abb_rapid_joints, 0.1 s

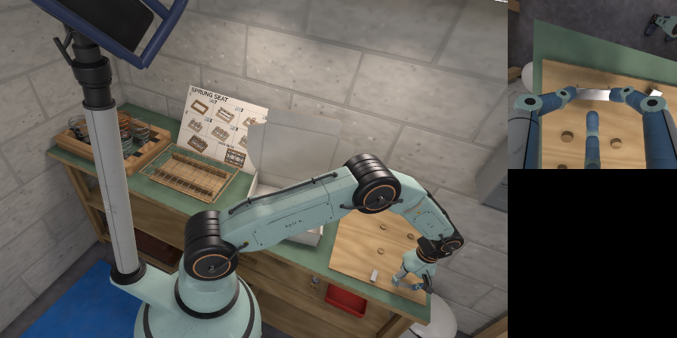R joints 57 56 71 8 49 -136, 312 -526 822, -1 0 -100, 27 96 0, 39, tips 0 -31 146, 26 18 146, -18 11 143. Torso joints 277. Base. Camera -356 -209 1715, 70 26 -67, 41 -91 7
MoveAbsJ [56.9,56.1,71.5,8.1,49.0,-136.1], vmax, fine, tool0;
g_MoveTo 39.2;
Set_thumb [0.0,-31.0,146.2];
Set_index [25.5,17.8,146.0];
Set_middle [-17.8,10.5,143.2];
Set_torso [277.3];
Set_base [0.0,0.0,0.0];

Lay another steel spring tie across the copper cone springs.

MoveAbsJ [54.8,50.2,80.3,8.4,45.9,-130.2], vmax, fine, tool0;
g_MoveTo 24.6;
Set_thumb [0.0,-22.9,143.9];
Set_index [17.9,7.3,142.8];
Set_middle [-17.5,10.6,143.2];
Set_base [0.0,0.2,0.0];
